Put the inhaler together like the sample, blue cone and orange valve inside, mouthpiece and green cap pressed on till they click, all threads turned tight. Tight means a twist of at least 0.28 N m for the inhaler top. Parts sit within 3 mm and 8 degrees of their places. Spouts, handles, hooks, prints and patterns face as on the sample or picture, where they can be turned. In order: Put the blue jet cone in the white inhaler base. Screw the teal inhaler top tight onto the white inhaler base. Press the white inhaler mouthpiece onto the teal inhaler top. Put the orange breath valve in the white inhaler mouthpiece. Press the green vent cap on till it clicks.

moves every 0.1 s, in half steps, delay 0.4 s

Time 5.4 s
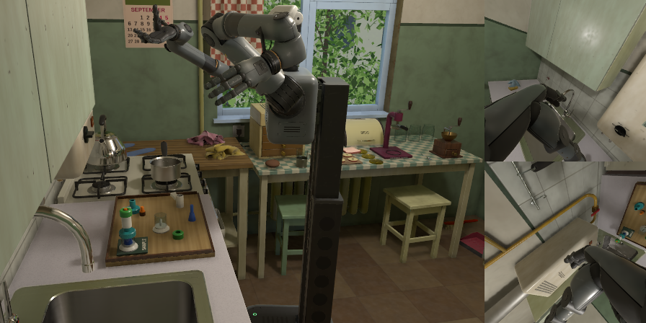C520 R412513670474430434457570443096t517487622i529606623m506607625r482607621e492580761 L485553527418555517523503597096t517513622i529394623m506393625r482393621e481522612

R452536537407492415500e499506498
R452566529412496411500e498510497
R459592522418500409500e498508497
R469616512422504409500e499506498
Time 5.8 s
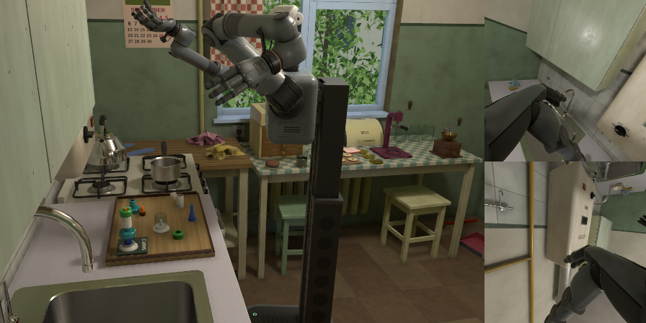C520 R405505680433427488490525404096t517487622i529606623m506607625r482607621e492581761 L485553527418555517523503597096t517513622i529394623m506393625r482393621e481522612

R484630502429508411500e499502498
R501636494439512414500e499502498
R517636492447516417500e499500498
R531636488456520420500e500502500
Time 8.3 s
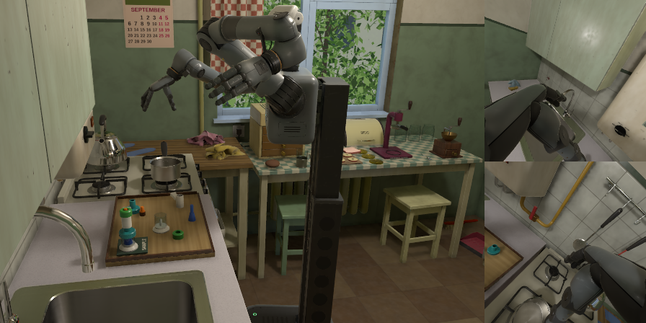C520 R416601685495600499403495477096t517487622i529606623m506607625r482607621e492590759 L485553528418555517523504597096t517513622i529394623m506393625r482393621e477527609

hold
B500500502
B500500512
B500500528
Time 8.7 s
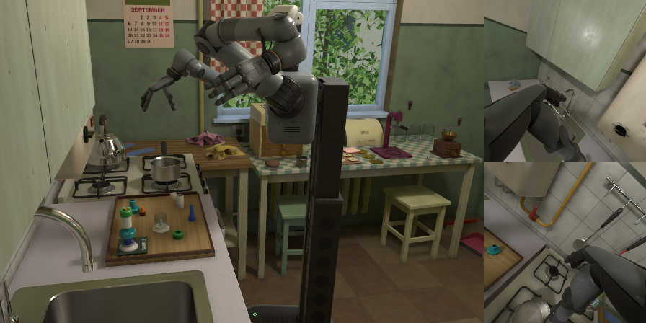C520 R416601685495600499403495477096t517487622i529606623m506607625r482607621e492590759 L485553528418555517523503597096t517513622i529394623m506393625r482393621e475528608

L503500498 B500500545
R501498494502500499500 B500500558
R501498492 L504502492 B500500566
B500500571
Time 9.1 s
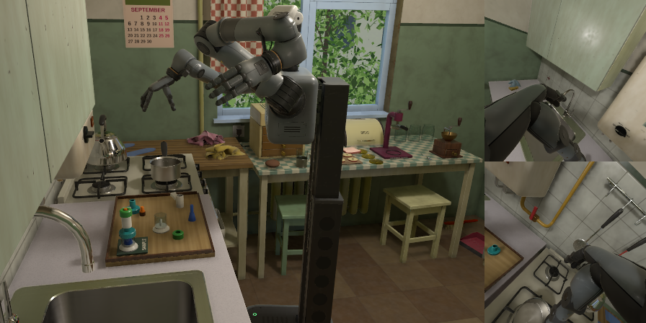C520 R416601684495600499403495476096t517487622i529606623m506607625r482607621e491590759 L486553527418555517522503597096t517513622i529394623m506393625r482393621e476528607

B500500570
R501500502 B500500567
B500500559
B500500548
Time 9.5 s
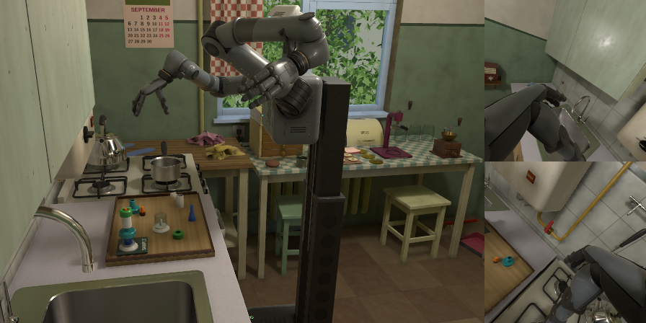C520 R412601661496600498408496461096t517487622i529606623m506607625r482607621e474590747 L506553517417555503506503600096t517513622i529394623m506393625r482393621e484528594

L498500501 B500500534
R498500504 B500500518
hold
R498500507 L495498504
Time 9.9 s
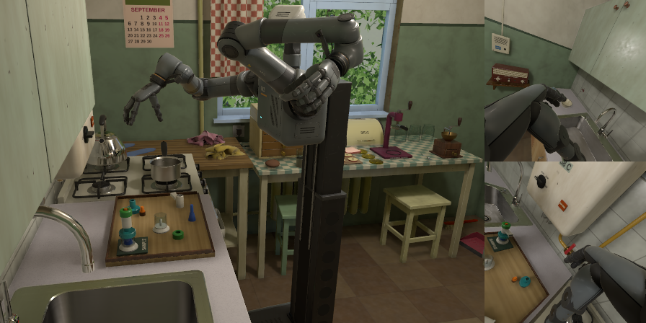C520 R412601631496600498418496443096t517487622i529606623m506607625r482607621e456590728 L534553509418555487486503599096t517513622i529394623m506393625r482393621e496528580

hold
hold
hold
hold
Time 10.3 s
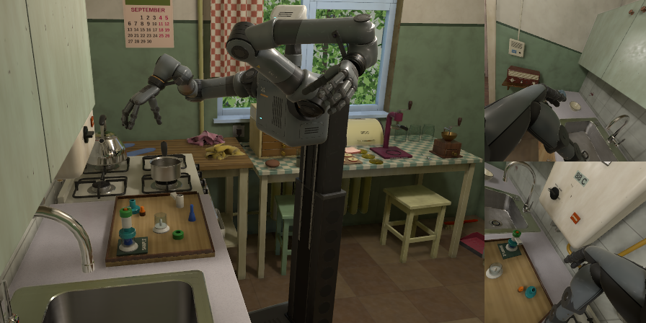C520 R414601621496600498422496438096t517487622i529606623m506607625r482607621e451590721 L544553508419555481479503598096t517513622i529394623m506393625r482393621e501528576

hold
hold
hold
hold
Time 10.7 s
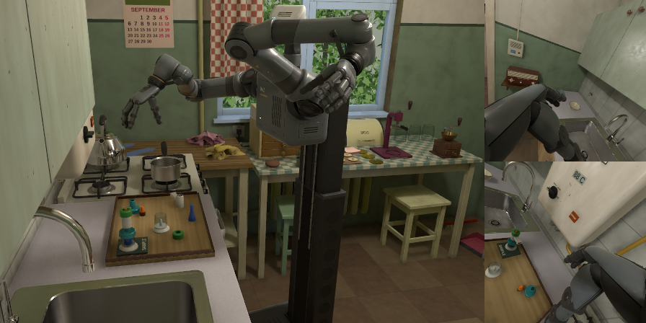C520 R414601622496600498422496438096t517487622i529606623m506607625r482607621e451590721 L543553508419555481480503598096t517513622i529394623m506393625r482393621e500528577

L502498499501498502500
L505496496502496503500
L508494497502492503500e494510492
L510490497502488506500e490518487
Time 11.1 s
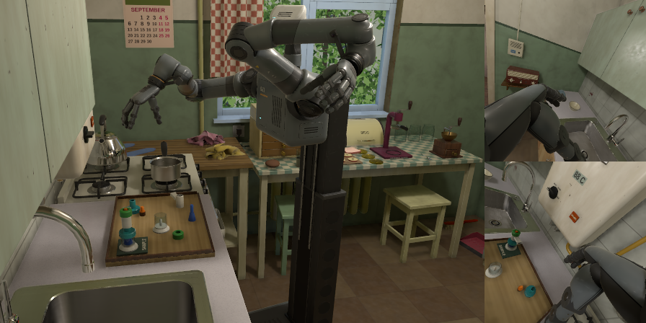C520 R414601622496600498422496438096t517487622i529606623m506607625r482607621e451590721 L543553508419555481480503598096t517513622i529394623m506393625r482393621e500528577

L512488496503484510500e490520487
L514486495504482512500e490522487
L516480495505478514500e488528484
L518476494504476515500e488530481
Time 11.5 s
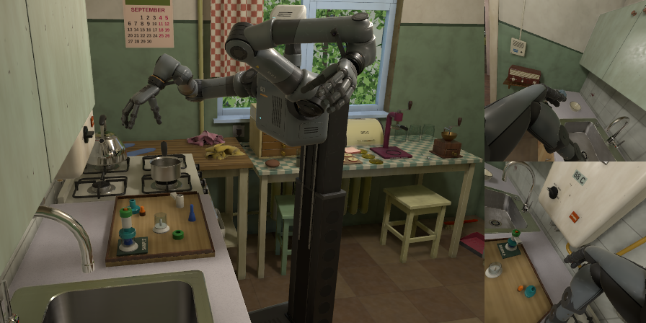C520 R414601622496600498422496438096t517487622i529606623m506607625r482607621e451590721 L544552508418554479476502597096t517513622i529394623m506393625r482393621e500529576

L519474495503474518500e487534480
L519472495503472520500e489538479
L518466497501472522500e487544477
L514460499498472524500e488548474
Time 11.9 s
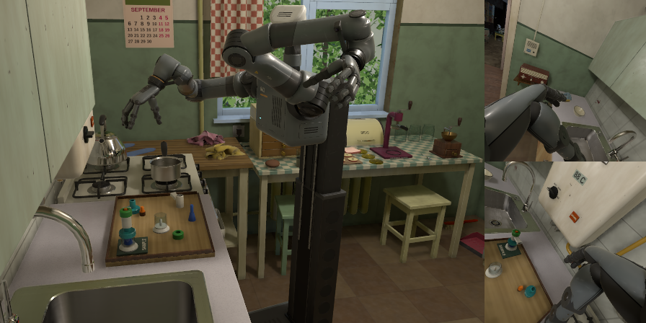C520 R414601622496600498422496438096t517487622i529606623m506607625r482607621e451590721 L546548506418548469463496593096t517513622i529394623m506393625r482393621e497534573

L513458500497470525500e488554474
L510456503495470526500e490556475
L502452506492472529500e492562476
L495450509490474530500e495568474
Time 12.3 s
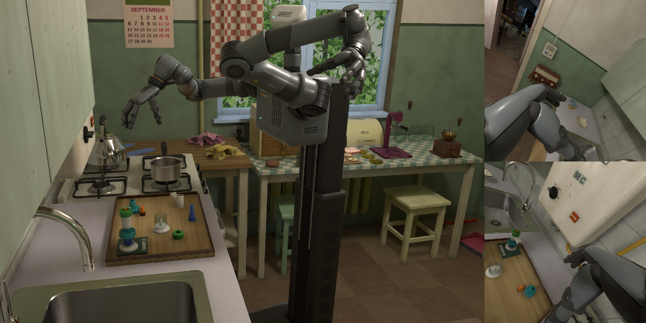C520 R414601622496600498422496438096t517487622i529606623m506607625r482607621e451590721 L551542505420537454446488584096t517513622i529394623m506393625r482393621e495542569

L489450511489478531500e501568469
L480450513487480533500e504570472
L471452518486484534500e506572475
L460456520484488535500e512576476
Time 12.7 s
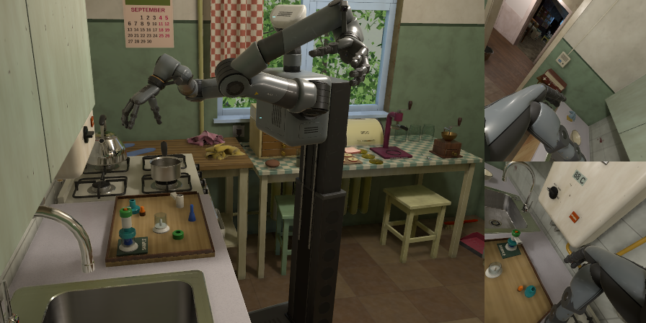C520 R414601622496600498422496438096t517487622i529606623m506607625r482607621e451590721 L552531505426520435433479571096t517513622i529394623m506393625r482393621e492554563

L449462522484492535500e513584477
L437470523483498533500e519584483
L428480525484502532500e525584483
L420492524488506534500e532582486
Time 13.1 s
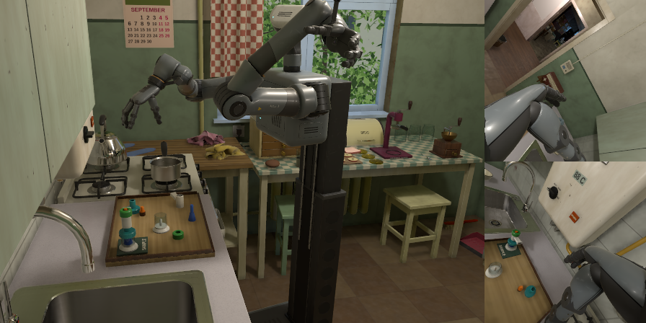C520 R414601622496600498422496438096t517487622i529606623m506607625r482607621e451590721 L548520508435497424429468562096t517513622i529394623m506393625r482393621e493570557

L414504523492512532500e536582485
L410518524495516529500e541580488
L405534525500518530500e547580492
L403548524505518529500e552578495
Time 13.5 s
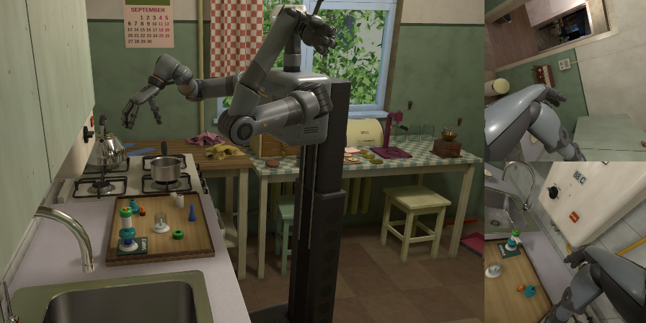C520 R414601622496600498422496438096t517487622i529606623m506607625r482607621e451590721 L535512513441472424436458565096t517513622i529394623m506393625r482393621e497588553

L400564524508520524500e559576498
L388584525513524513500e571574494
L373602535506524485500e583566484
L374600556488522449500e579542475
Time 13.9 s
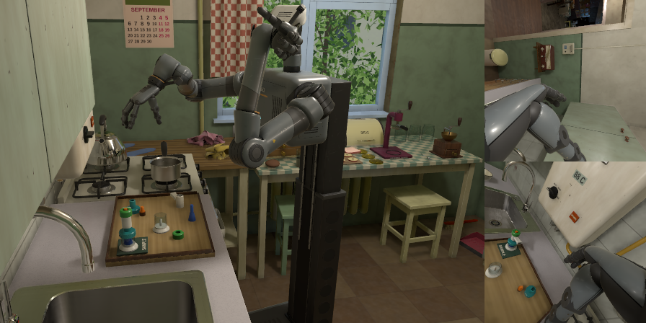C520 R414601622496600498422496438096t517487622i529606623m506607625r482607621e451590721 L515516518442457431454448572096t517513622i529394623m506393625r482393621e506606550

L401572581467516427500
L424552601452516421500
L414566604447526412500
L393600584459540408500e534500479
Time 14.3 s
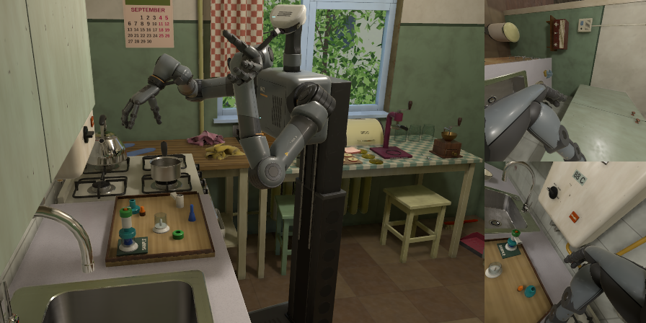C520 R414601622496600498422496438096t517487622i529606623m506607625r482607621e451590721 L490533525435457438468441574096t517513622i529394623m506393625r482393621e521622548

L395620553480548415500e540502480
L413624531495546428500e539504485
L435620527502542438500e534504489
L450616531506540445500e531504488
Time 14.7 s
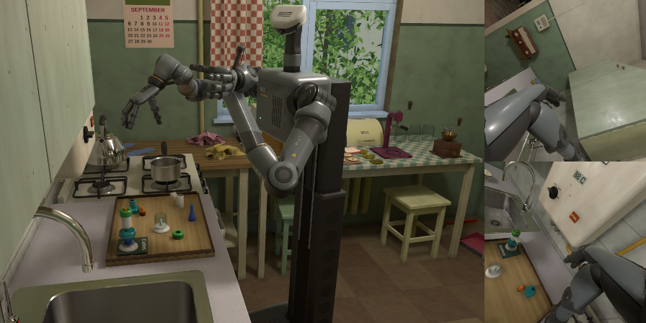C520 R414601622496600498422496438096t517487622i529606623m506607625r482607621e451590721 L469550546410487458459489590096t517513622i529394623m506393625r482393621e530624543

L464610535508538451500e530502490
L477606535509534455500e527500492
L486598534510532460500e525500493
L494590532510528464500e521500494
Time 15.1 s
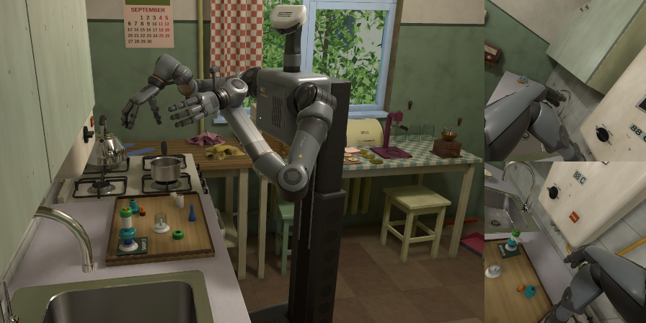C520 R414601622496600498422496438096t517487622i529606623m506607625r482607621e451590721 L450579556408536488491511599096t517513622i529394623m506393625r482393621e538625540

L502580529511526469500e519500495
L506572528511522471500e519500495
L511562527510520477500e516498495
L511550524508516481500e514498495
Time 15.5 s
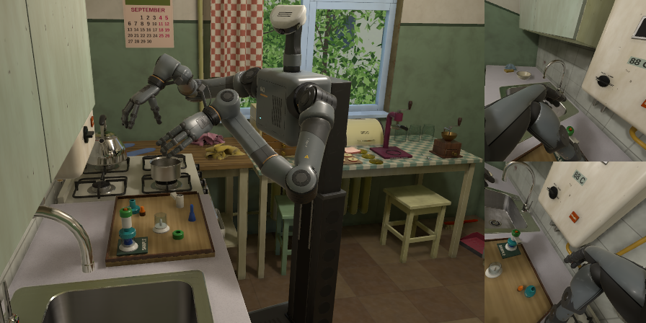C520 R414601622496600497422496438096t517487622i529606623m506607625r482607621e451590721 L445604565425565513519502598096t517513622i529394623m506393625r482393621e544625538

L510542520508512484500e510500497
L508530514507510487500e507500500
L507522510505508491500e506500498
L505512506
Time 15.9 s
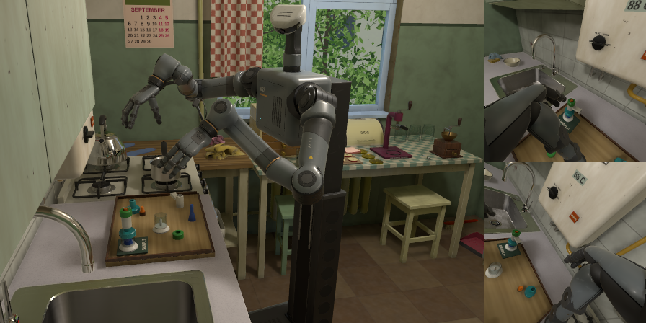C520 R414601622496600498422496438096t517487622i529606623m506607625r482607621e451590721 L447621572444577530535489593096t517513622i529394623m506393625r482393621e549625537

hold
hold
hold
L500500500m500504500
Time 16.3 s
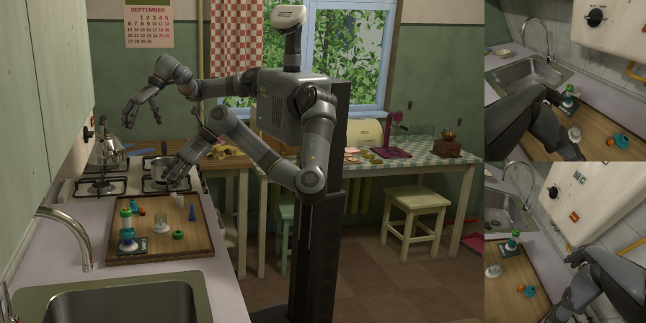C520 R414601622496600498422496438096t517487622i529606623m506607625r482607621e451590721 L450628575455581538540481589096t517513622i529394623m506393625r482393621e550625536

Lm500524498r501516502
Lm500550481r504543493
Li500501500m500555457r505562466
Lm500536457r503548449
Lm500514473r501523458
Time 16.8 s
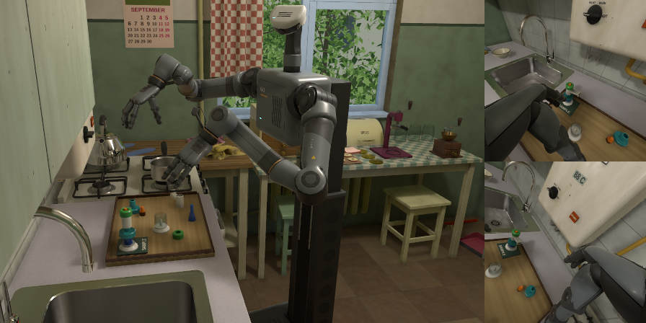C520 R414601622496600498422496438096t517487622i529606623m506607625r482607621e451590721 L450629576455581538541480589096t517513622i529394623m506396625r482393621e551625536

hold
Lm500501495r500501493
Lm500500496r500500495
hold
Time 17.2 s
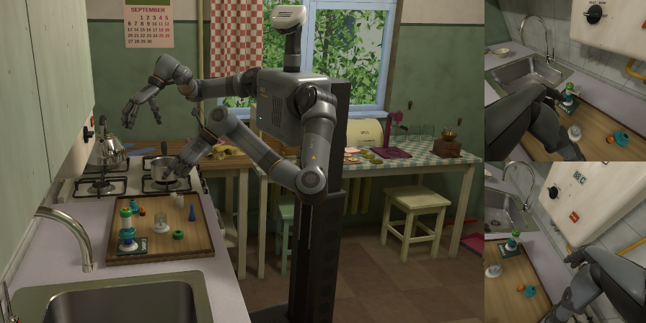C520 R414601622496600498422496438096t517487622i529606623m506607625r482607621e451590721 L450629576455581538541480589072t517513622i529395624m506454583r487459582e551625536

Rr501485502
Rr504457493
Rr505438466
Rr503451448
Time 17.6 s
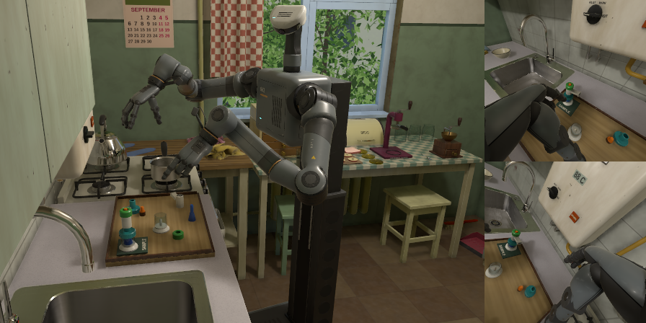C520 R414601622496600498422496438096t517487622i529606623m506607625r482607621e451590721 L450629576455581538541480589071t517513622i529395624m506456576r487460568e551625536

Rr501477455
hold
Rr500500492
Rt500501501i500499501m500498500 Lt500498500i500504501
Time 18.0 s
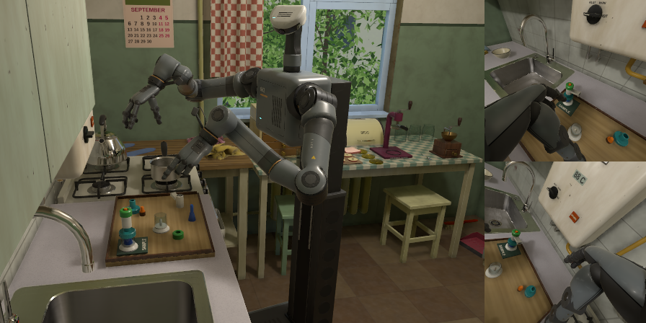C520 R414601622496600498422496438096t517487622i529606623m506607625r487551602e451590721 L450629576455581538541480589071t517513622i529395624m506456575r487460567e551625536

R499506498500496500500t500507502i499493501m500493500 L501502502t500493502i499512502
R498514497500492500500t500511502i499489501m500488500 L502504503t500488502i498516501
R495530496500482500500t500510501i499486500m500488500 L504508505t500486501i499514500
R491548492500474500500t500511500i499488500m500488500 L508512507i499511500
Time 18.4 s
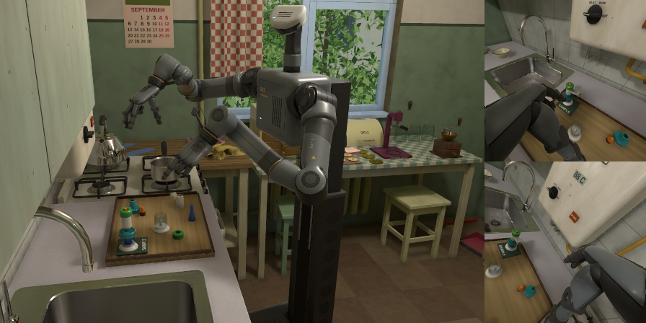C520 R414601622496600498422496438096t517487622i529606623m506607625r487540567e451590721 L450629576455581538541480589071t517513622i529395624m506456575r487460567e551625536

R486566488499470498500t500510500i500495500m500489500 L509516508t500495499i499512500
R483580485499468498500t500506500i499494500m500495500 L510518510t500495499i499512500
R483588485500468500500t500505500m500495500 L511520511t500491500i499512500
R482592483500470500500t500502500i500498500m500499500 L513520510t500489500i499512500
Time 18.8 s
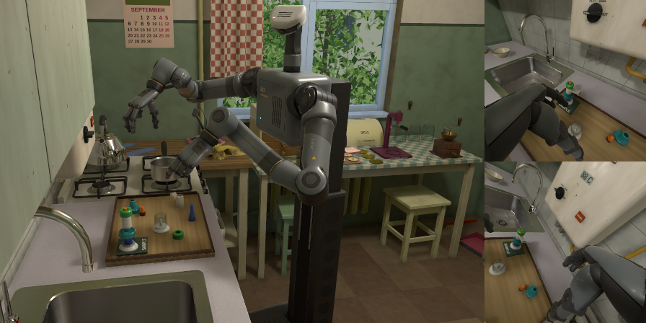C520 R413605621496600498428496431079t517498624i528592625m506594625r487540567e452592722 L451630577455581538541480589049t517499625i527412625m506456575r487460567e551626536

R482592483497470500500t500507500i500498500m500496500r500500498 L513522510t500491500i500505500
R483592485498472501500t500502500i500499500m500499500r500501500 L514522512t500492500i500505500
R483590485500472500500t500504500i500497500m500497500r500500499 L515522513t500491500
R485590484500472500500t500499500i500501500m500501500r500500501 L515522513t500490500
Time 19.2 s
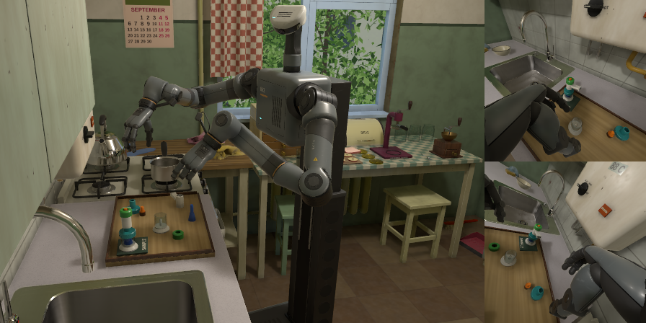C520 R409623618498600497447496416063t517506624i527585624m506586625r487540567e454598722 L453634579455581538541480589034t517491624i526427625m506456575r487460567e554627537

R485590484498470501500i500501500 L516524511500500497500t500499499i500503499
R486590488498468501500m500501500 L516524511t500495499i499507498m500500498r500500498e516500501
R488576491499470498500 L514524512500500500500i500499500m500500499r500500499e516500501
R492562493499472498500 L514524515t500495500i500503500e517502502
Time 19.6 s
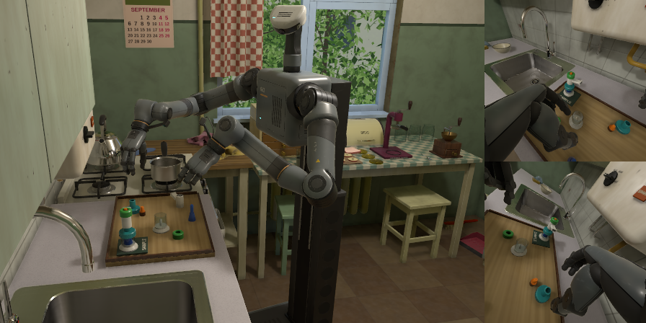C520 R405643615499600497466496406056t517510624i527583625m506583625r487541566e455604719 L456639581455581538541480589020t517481624i525433625m506456575r487460567e558629538

R496542495498478501500 L514524515t500490498i499507498m500500498r500499498
R498524497500486503500 L513524513t499501500i500498500m500500501r500500501
R500510500 L513524513t500501501
R500502500500498500500 L511524511
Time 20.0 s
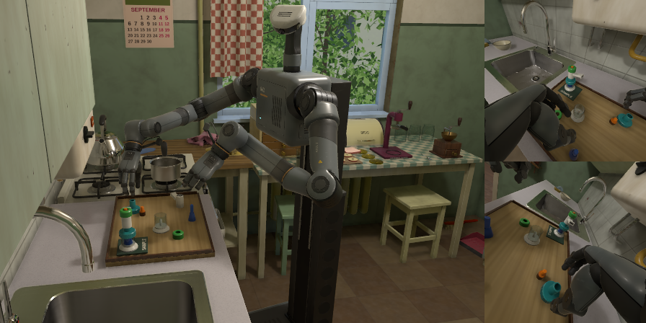C520 R402661612500600496488496401059t517509624i527584625m506585625r487540567e455609712 L459644584456581538541480589013t517475623i525436624m506456574r487460566e561629539

L509524511i500497501
R500498500 L507524512
L504524512
L503524510
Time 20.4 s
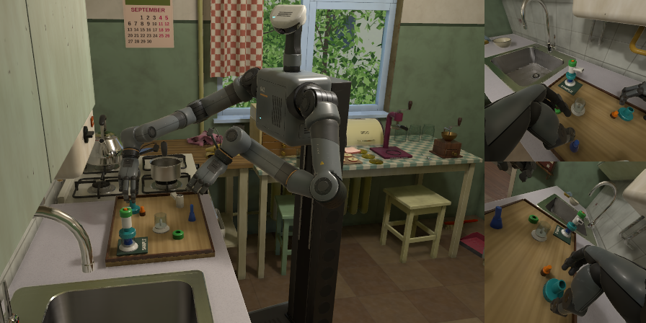C520 R402666611500600496497496400059t517509624i527584625m506585625r487540567e454611708 L462649587455581538541480589012t517474623i525435624m506456575r487460566e564630540

L500522510
L497520510
L498516507
L498510504e496498498
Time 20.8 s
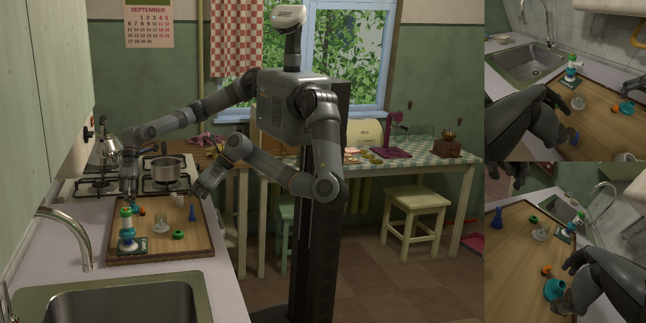C520 R402666611500600496497496400059t517509624i527584625m506585625r487540567e454610708 L463655589456581538541480589013t517474624i525433625m506456575r487460567e566632542

L498506501
hold
hold
hold
